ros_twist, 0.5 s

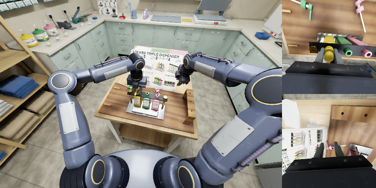R 558 -246 204, 36 -4 -93, -93 2 -36, 34. L 491 29 171, 0 0 -100, -22 -97 0, 31. Base. Camera 51 1 673, 64 1 -77, 1 -100 0

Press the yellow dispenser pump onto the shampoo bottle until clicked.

right_twist: {linear: {x: 0.000, y: 0.000, z: 0.000}, angular: {x: 0.00, y: 0.00, z: 0.00}}
right_gripper: {position: 0.034}
left_twist: {linear: {x: -0.001, y: 0.000, z: 0.005}, angular: {x: 0.00, y: 0.00, z: 0.00}}
left_gripper: {position: 0.001}
cmd_vel: {linear: {x: 0.000, y: 0.000}, angular: {z: 0.000}}
